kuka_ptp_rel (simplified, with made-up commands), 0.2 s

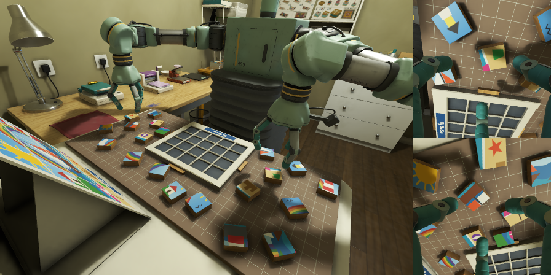R joints 88 49 -84 101 -128 116 54, 497 -267 102, -2 1 -100, -77 64 2, 66, tips 0 -42 145, 35 20 143, -35 20 143. L joints 77 56 -73 126 -134 123 70, 395 257 93, -1 -1 -100, 73 69 -1, 85, tips 0 51 147, 43 -25 147, -43 -25 147. Torso joints 303. Base. Camera 845 359 377, -68 -52 -52, -63 78 4

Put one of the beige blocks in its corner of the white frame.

R: PTP_REL {A1 -0.12, A2 -2.81, A3 -1.92, A4 -12.44, A5 0.97, A6 -2.92, A7 -11.20}
R: GRIP(62.2)
R: SET_index({index_x -1.8, index_y -1.1, index_z -1.3})
R: SET_middle({middle_x 1.8, middle_y -1.1, middle_z -1.2})
L: PTP_REL {A1 -4.04, A2 5.58, A3 0.36, A4 4.14, A5 -0.22, A6 -3.79, A7 0.02}
L: GRIP(77.5)
L: SET_thumb({thumb_x 0.0, thumb_y -4.1, thumb_z 0.0})
L: SET_index({index_x -5.0, index_y 3.6, index_z -0.5})
L: SET_middle({middle_x 5.0, middle_y 3.6, middle_z -0.5})
